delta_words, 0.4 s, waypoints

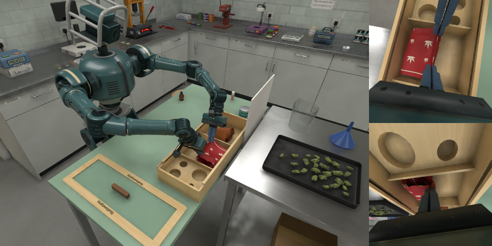R 71 688 715, 37 88 29, -81 15 56, 2. L 129 687 801, -15 88 -46, -82 15 56, 2. Base. Camera 763, 0 59 81, 100 0 0

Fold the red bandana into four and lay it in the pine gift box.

R left 30 down 26 away 21 tipaway 5 tipleft 7 open 3 L left 30 down 26 away 20 tipaway 5 tipleft 7 open 3 B500500500
